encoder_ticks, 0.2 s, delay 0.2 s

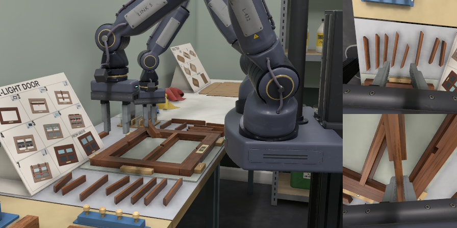R joints -17 42 -16 108 -17 34 89, 443 -169 79, 0 0 -100, 94 34 0, 13. L joints 11 24 5 101 -27 56 -93, 452 292 181, -1 0 -100, 98 -21 -1, 40. Torso joints 571. Base. Camera 200 1331 460, 11 -97 -22, -99 -11 -1
1855,2524,1866,3277,1855,2436,3061,13,2173,2325,2105,3197,1740,2683,991,40,571,0,0,2048

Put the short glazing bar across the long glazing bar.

1844,2541,1931,3296,1775,2427,2896,0,2173,2325,2105,3197,1740,2683,991,40,571,0,0,2048
